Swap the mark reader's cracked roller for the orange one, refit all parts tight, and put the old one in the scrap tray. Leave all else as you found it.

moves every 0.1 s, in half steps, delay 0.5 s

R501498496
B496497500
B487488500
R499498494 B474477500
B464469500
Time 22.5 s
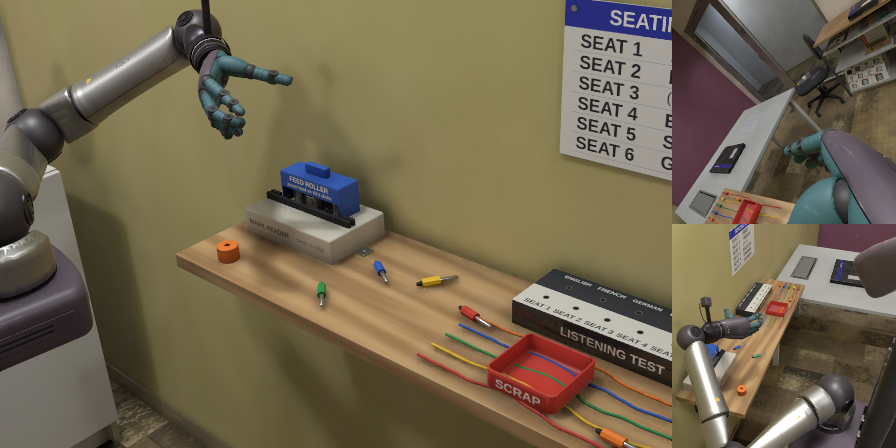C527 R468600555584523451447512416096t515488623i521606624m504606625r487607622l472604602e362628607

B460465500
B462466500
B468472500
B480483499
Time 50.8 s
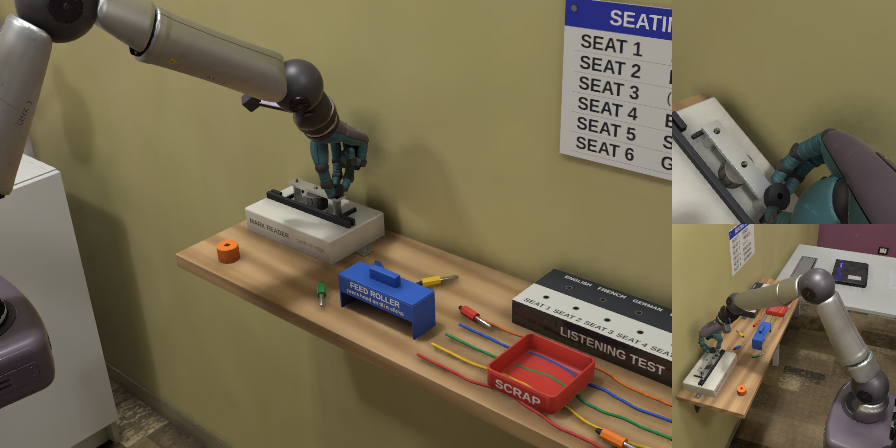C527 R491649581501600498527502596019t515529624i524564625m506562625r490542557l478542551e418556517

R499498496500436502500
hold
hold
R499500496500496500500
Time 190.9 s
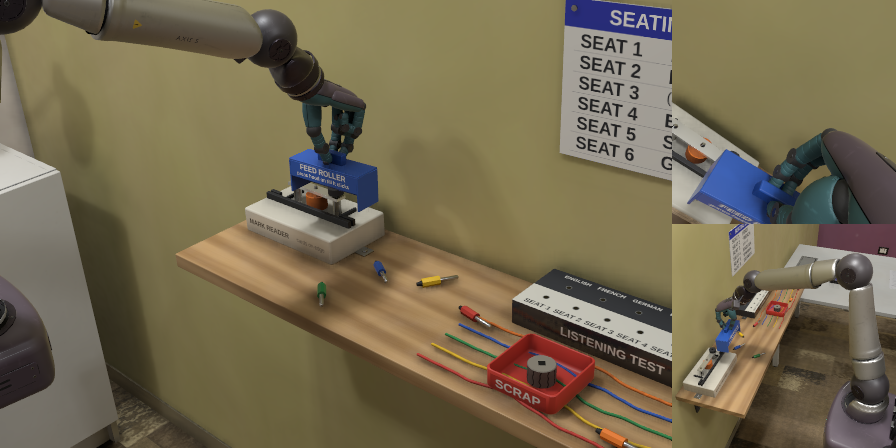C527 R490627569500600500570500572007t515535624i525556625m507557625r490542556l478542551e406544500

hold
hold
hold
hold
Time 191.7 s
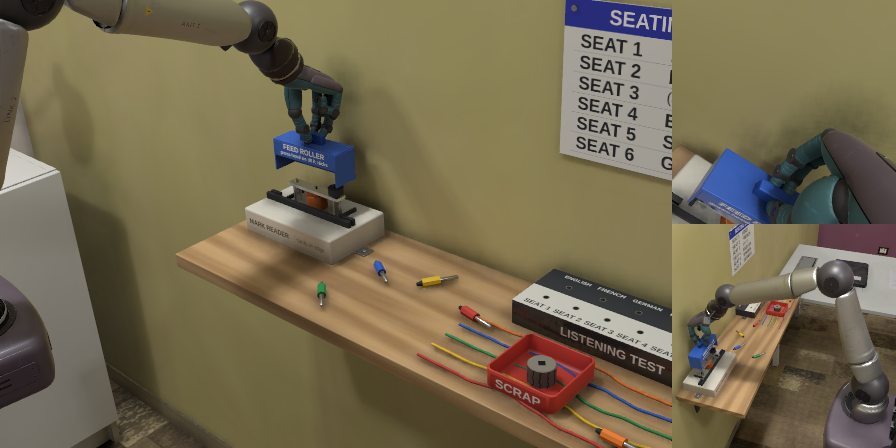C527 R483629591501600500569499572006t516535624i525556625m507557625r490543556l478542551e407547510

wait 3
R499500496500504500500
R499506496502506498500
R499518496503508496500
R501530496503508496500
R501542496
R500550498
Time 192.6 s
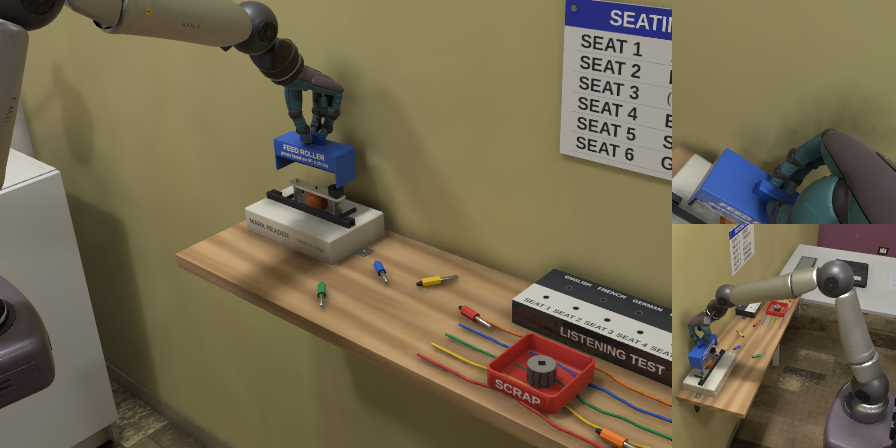C527 R483629591501600500569499572006t516535624i525556625m507557625r490543556l478542551e407547510

R501548496
R498540498
R498530498
R498522498
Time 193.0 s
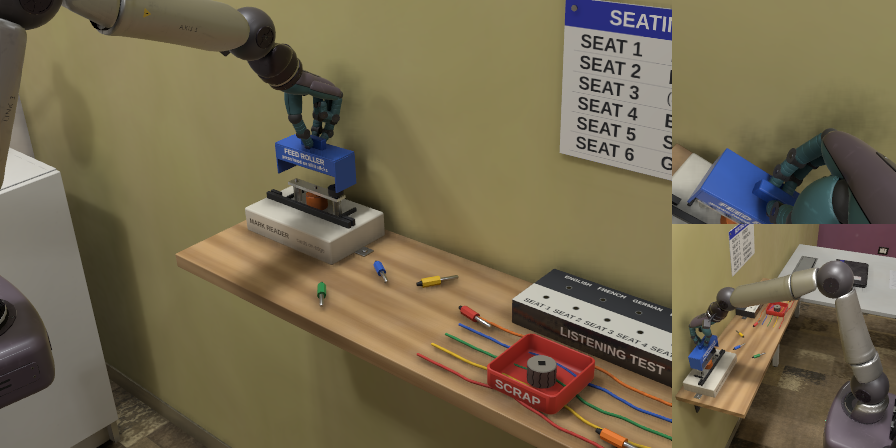C527 R484632591502600501572498569006t516535624i525556625m507557625r490543556l478542551e407547512

R500518498
R500514498
R500510498
hold
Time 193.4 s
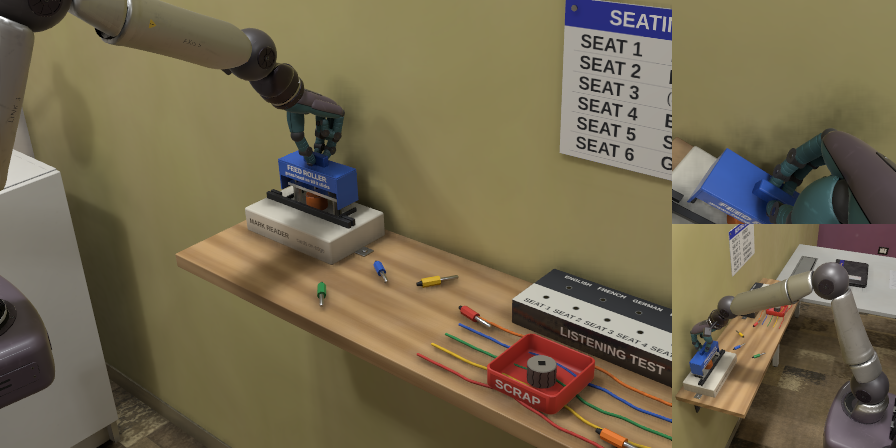C527 R484640591502600501573497569006t516535624i525556625m507557625r490543556l478542551e408548514

hold
hold
R498504498
R498510498
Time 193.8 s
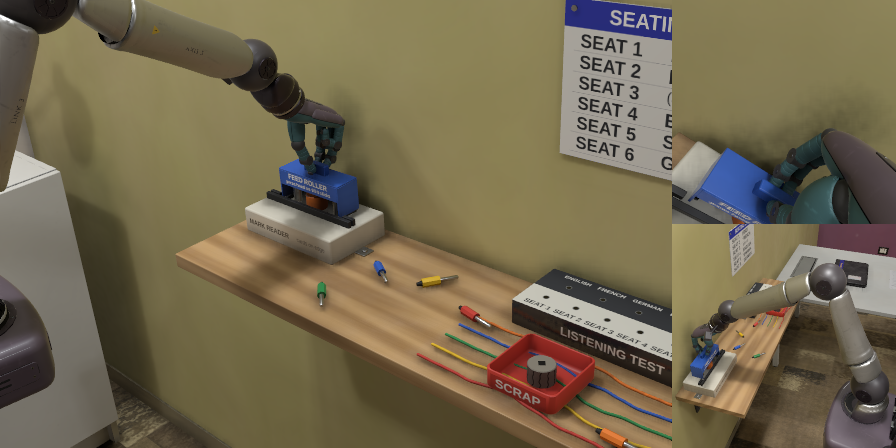C527 R484643591502600501573497569006t516535624i525556625m507557625r490543556l478542551e409549514

R498514498
R498520498
R498524498t505521491
R498528498
Rt501521492
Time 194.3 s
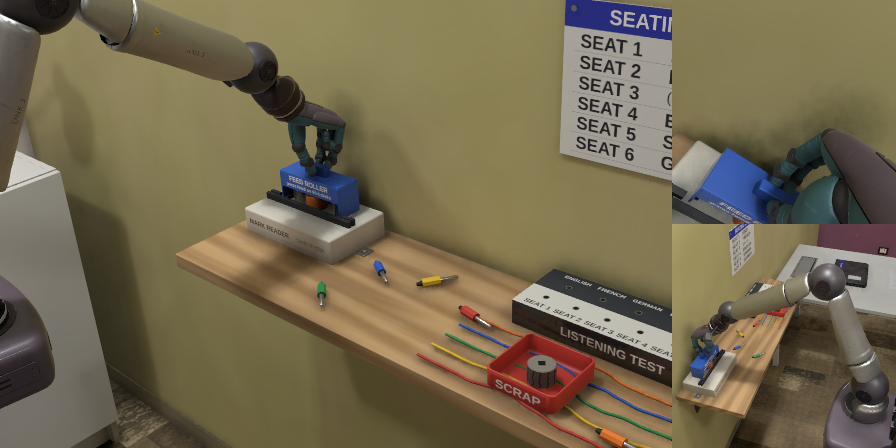C527 R484644591502600502573497569006t516536624i525556625m507558625r490543556l478542551e410549515

hold
R499528496
hold
hold
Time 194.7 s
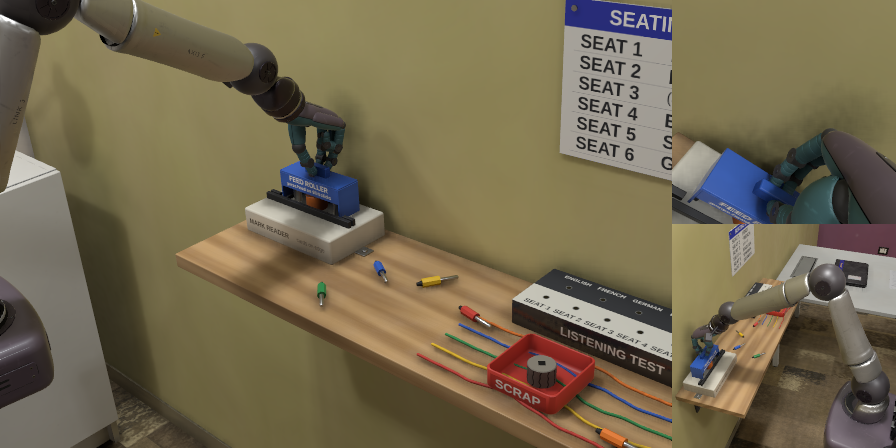C527 R484644591503600502573496569006t516535623i525556625m507557625r490543556l478542551e410550515

R497522496
R497516496
R497508496
R497502496
R497496496
R497490496
hold
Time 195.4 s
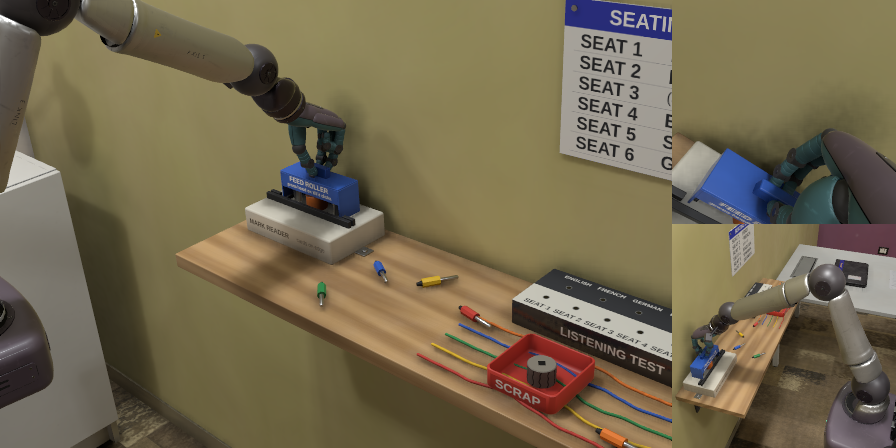C527 R484644591503600502573497569006t516535623i525556625m507557625r490543556l478542551e410550515

hold
hold
R498494498t501516494i497490496m499491496
R498496498t500505499i499497499m499497499
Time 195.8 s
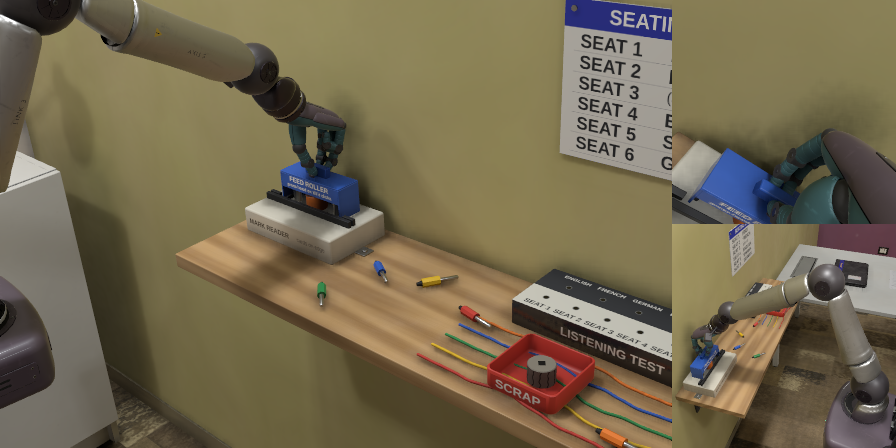C527 R484644591502600501573497569006t516536624i525556625m507557625r490543556l478542551e410549515

R498494498t500499500i500501500m500501500
R498490498t500497500i501503500m500503500
R498478498t500495500i500504500m501504500
R498464498502500498500t500483500i500517499m500516499r500498503l500499504
R493442491507500495500t500482500i499520499m499519499r500499503l500499503
R482422484511502489500t500486500i499515499m499514499r500498506l501498506
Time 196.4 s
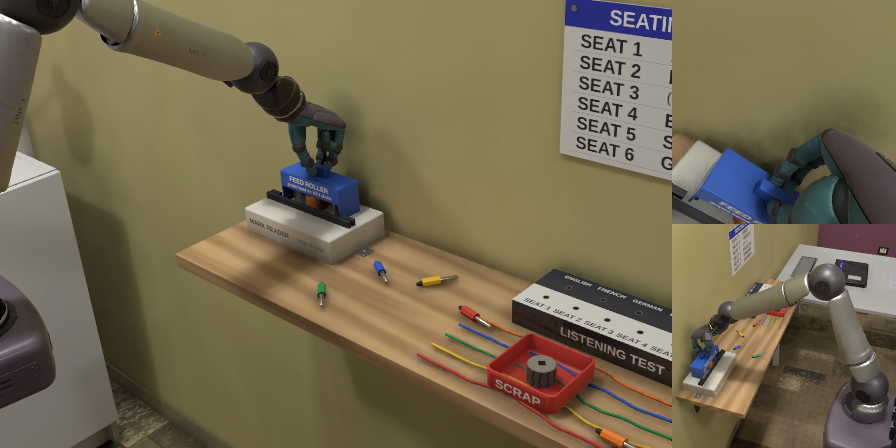C527 R484644591502600501573497569008t515535624i524558626m507559626r490543556l478542551e409549515

R467418472519502480500i499506500m499506500r500499504l501499503
R455424462526502471500l500500503
R448436453531502466500r500500502l500500502
R444442450533504464500r500500502l501499502
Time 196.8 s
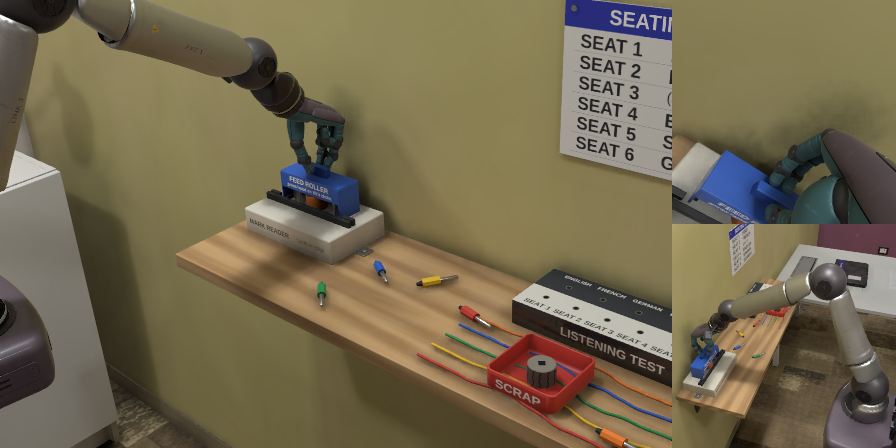C527 R484640591503600502573497569031t515524624i525569626m507570625r490542558l478541553e408548513

R444446448533504464500r500500502l501500501
R444446450533504464500r500500502l501500501
R446450453531502466500l500500501
R451454457528502467500
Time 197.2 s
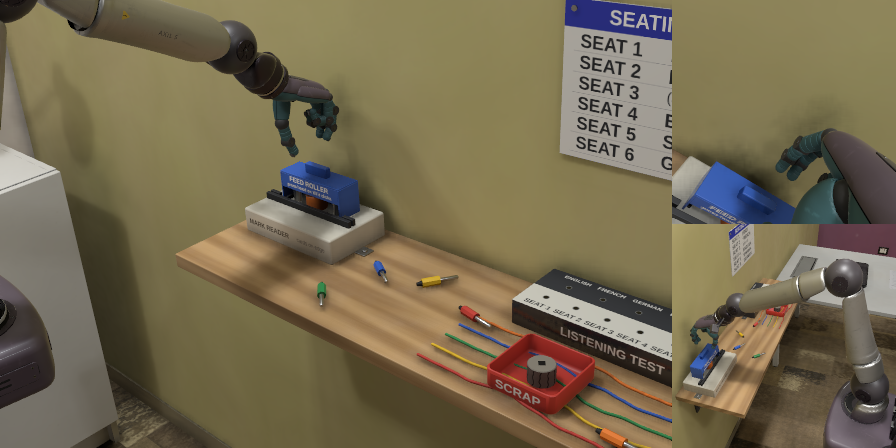C527 R479628587514598512572482567050t515514624i524580625m506580625r490541562l478540557e395541505

R460464467523502475500
R473474474516502482500
hold
R493494491505500495500
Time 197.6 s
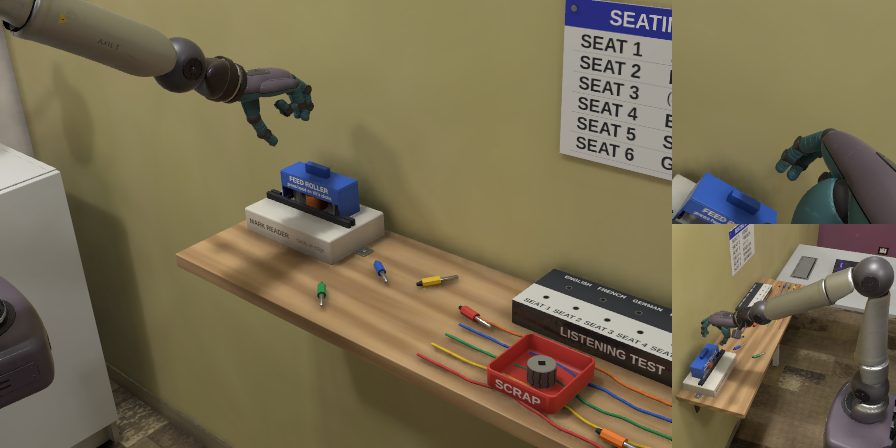C527 R472619580533590529567456560051t515514624i524580625m506580625r490541565l479539559e381537496

hold
hold
hold
hold
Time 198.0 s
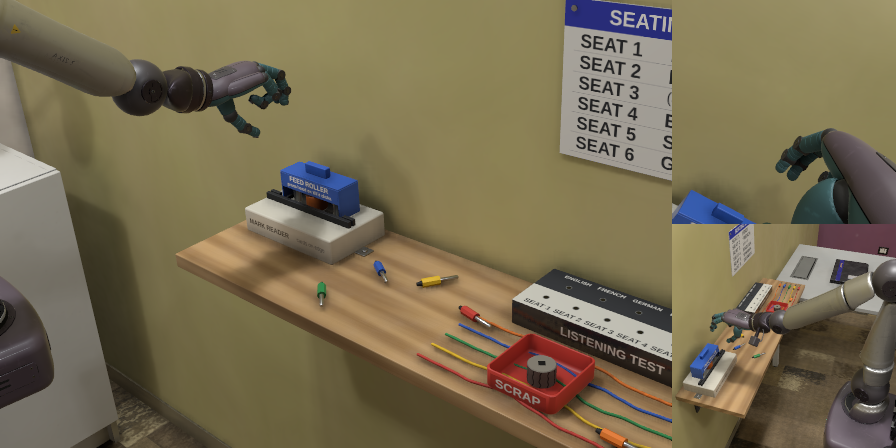C527 R466613575545580539560440552051t515514624i524580625m506580625r490541565l478539560e373536493

hold
hold
hold
hold
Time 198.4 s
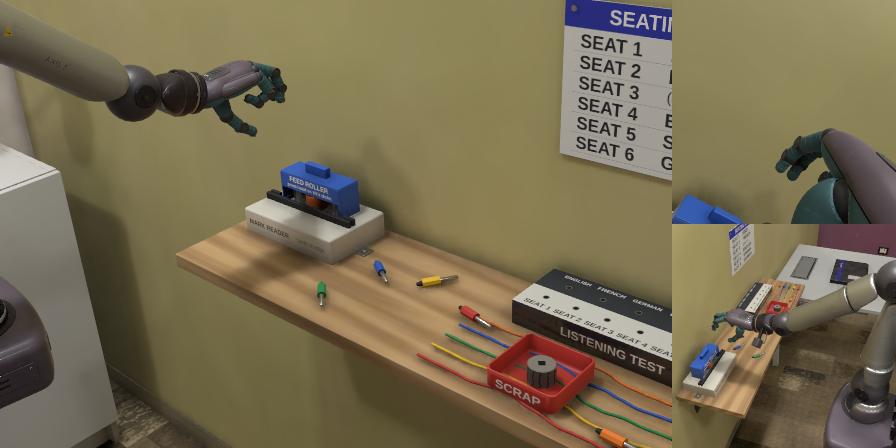C527 R466613575547579540559438552051t515514624i524580625m506580625r490541565l478539560e373536493

hold
hold
hold
hold
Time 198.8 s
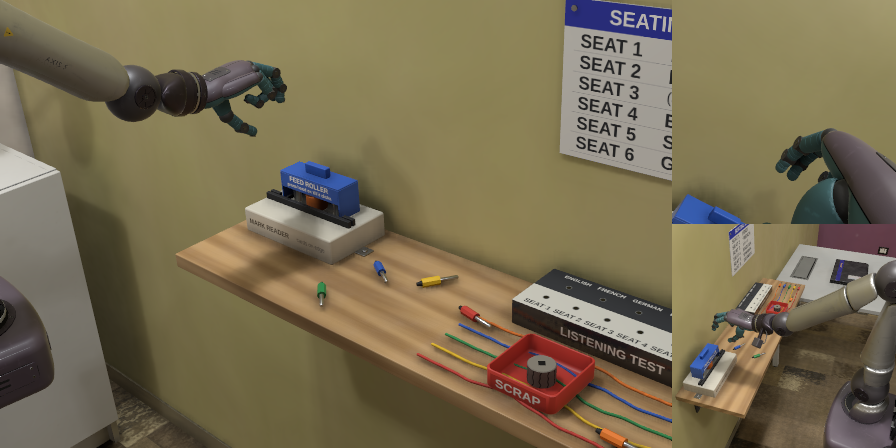C527 R466613575547579540559438552051t515514624i524580625m506580625r490541565l478539560e373536493

hold
hold
hold
hold
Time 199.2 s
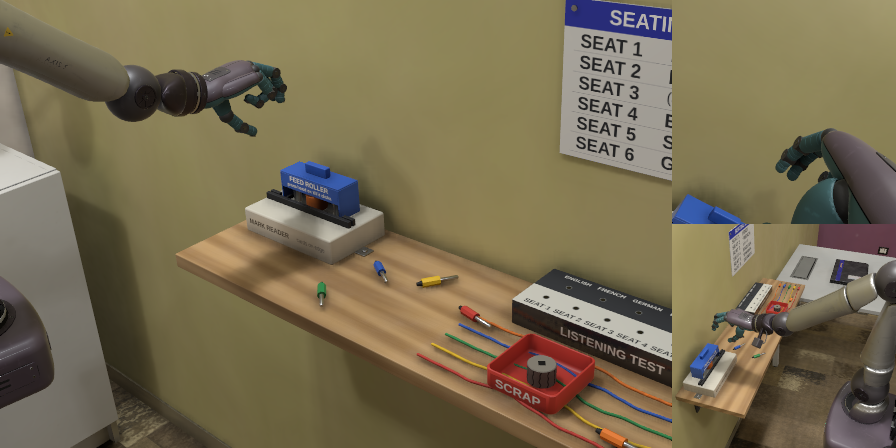C527 R466613575547579540559438552051t515514624i524580625m506580625r490541565l478539560e373536493

done
